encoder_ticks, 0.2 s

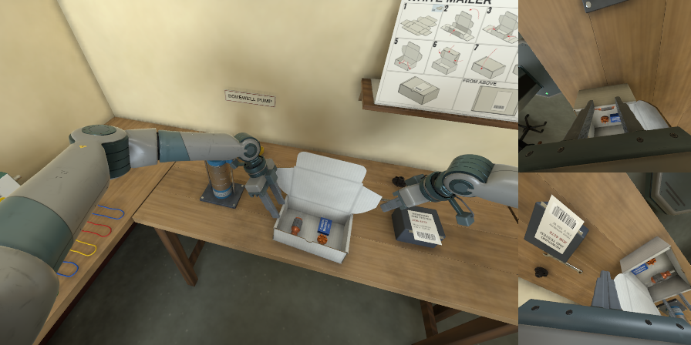R joints 84 61 -103 111 70 -52 29, 618 -315 147, 34 21 -92, -46 89 3, 0. L joints 76 25 -99 84 99 -56 -50, 615 16 83, -10 -42 -90, 97 -23 0, 50. Torso joints 782. Base. Camera 133 11 730, 70 10 -71, 15 -99 0
3003,2744,872,3310,2846,1460,2383,0,2911,2337,924,3009,3170,1410,1474,50,782,0,0,2048

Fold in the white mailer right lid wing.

3004,2742,872,3306,2850,1459,2379,0,2905,2331,917,3000,3160,1414,1476,51,780,0,0,2048
